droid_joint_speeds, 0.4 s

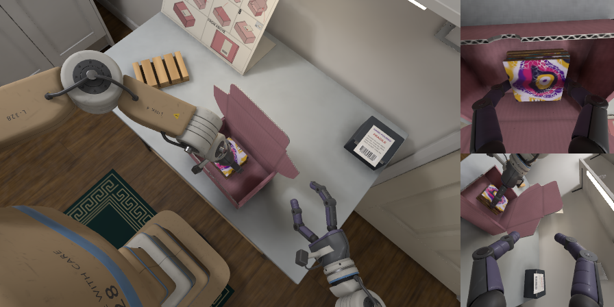R joints 67 65 -95 107 4 14 93, 472 -181 1063, 50 83 -24, 47 -3 88, 59, tips 0 -38 146, 0 38 147. L joints 86 -6 -115 66 -58 -11 68, 476 47 879, 31 -3 -95, 11 99 0, 85, tips 0 51 146, 0 -50 147. Torso joints 571. Base. Camera 256 -121 1670, 27 20 -94, 67 -74 4

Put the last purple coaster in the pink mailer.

[0.00, 0.00, 0.00, 0.00, 0.00, 0.00, 0.00, 0.53, 0.000, 0.000, 0.000, 0.000, 0.000, 0.000, 0.00, 0.02, 0.00, 0.02, 0.00, -0.01, 0.00, 0.45, 0.000, 0.000, 0.000, 0.000, 0.000, 0.000, 0.000, 0.000, 0.000, 0.000]
